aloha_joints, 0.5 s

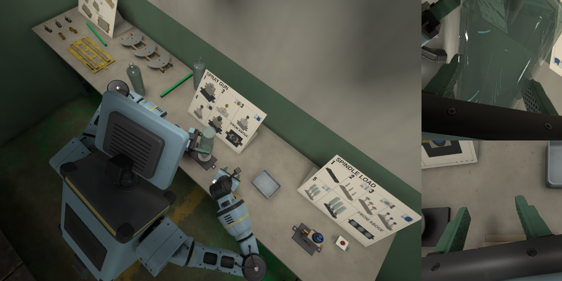R joints 106 66 -71 137 -130 77 64, 510 -246 123, 68 10 -72, 14 -99 -1, 60. L joints 133 29 -116 116 -47 -30 142, 518 -80 195, 42 -91 0, 91 42 -3, 73. Torso joints 336. Base. Camera 134 -333 1190, 37 24 -90, 66 -74 7
[2.314, 0.506, -2.018, 2.031, -0.814, -0.524, 2.474, 0.66, 1.857, 1.145, -1.243, 2.388, -2.261, 1.339, 1.118, 0.55, 0.336, 0.000, 0.000, 0.000]

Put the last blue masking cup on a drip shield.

[2.309, 0.509, -2.012, 2.032, -0.806, -0.518, 2.462, 0.57, 1.857, 1.145, -1.243, 2.388, -2.260, 1.340, 1.118, 0.55, 0.336, 0.000, 0.000, 0.000]
